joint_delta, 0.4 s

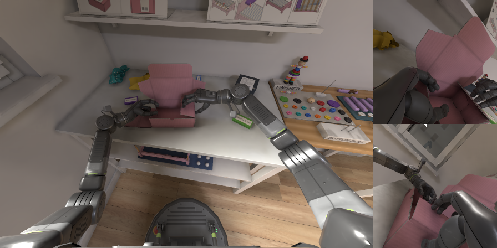R joints 57 28 -46 78 113 -57 -69, 556 -22 82, 12 58 -80, 5 80 59, 61, tips 15 8 125, 25 85 126, 6 84 125, -10 40 66, -22 39 59. L joints 25 19 1 86 92 -57 8, 562 151 68, 2 -98 -21, -99 1 -13, 36, tips 24 -24 124, 23 -74 125, 10 -76 125, -10 -41 65, -21 -39 59. Torso joints 216. Base. Head 0 46. Camera 127 -1 515, 61 0 -79, 0 -100 0

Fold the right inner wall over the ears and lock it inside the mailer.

R509505485501508510499497t500504500i499500500m500498500r500500499l500500499 L495497499489500497495503t490505500i500500500m497502500r500500499l500500500 T499 B500500500
